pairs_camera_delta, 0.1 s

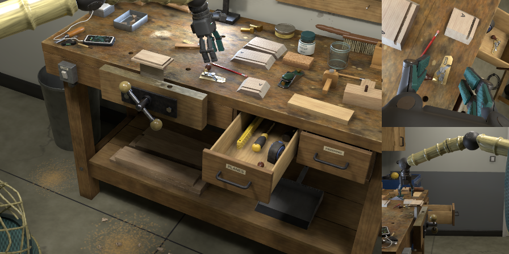R 85 -274 2088, 30 83 47, -33 55 -76, 74. Camera 2025, 1 -80 -59

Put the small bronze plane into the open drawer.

position x=+0 y=+0 z=+0 rotation rx=+0.0 ry=+0.1 rz=-0.2
